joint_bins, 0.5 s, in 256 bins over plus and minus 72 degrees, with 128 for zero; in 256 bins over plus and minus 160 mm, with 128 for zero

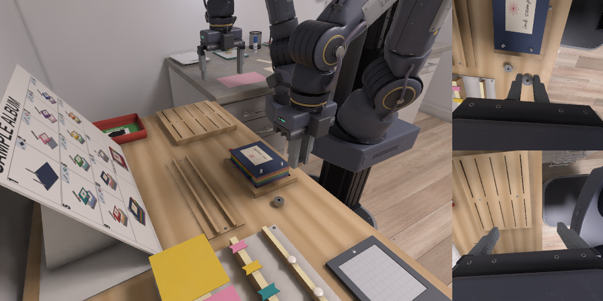R joints -32 13 -7 107 -18 70 121, 374 -119 167, 0 0 -100, -100 -1 0, 110. L joints -30 15 -36 112 -14 55 95, 394 260 93, 0 0 -100, -100 -5 0, 20. Torso joints 384. Base. Camera 722 581 413, -37 -74 -56, -89 46 -2

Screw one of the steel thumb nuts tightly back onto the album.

128 128 128 128 128 128 128 255 105 133 113 129 136 129 227 26 128 128 128 128
